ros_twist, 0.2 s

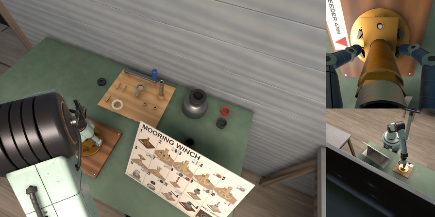R 306 360 81, 1 8 -100, 86 -51 -3, 75, tips 0 -46 146, 40 22 146, -38 22 146. Base. Camera 144 -37 867, 48 18 -86, 40 -92 4

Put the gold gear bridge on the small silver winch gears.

twist: {linear: {x: 0.001, y: 0.001, z: 0.011}, angular: {x: 0.00, y: 0.00, z: 0.00}}
gripper: {position: 0.078}
thumb: {thumb_x: 0.000, thumb_y: 0.000, thumb_z: 0.000}
index: {index_x: 0.003, index_y: 0.005, index_z: 0.000}
middle: {middle_x: -0.002, middle_y: -0.003, middle_z: 0.005}
cmd_vel: {linear: {x: 0.000, y: 0.000}, angular: {z: 0.00}}
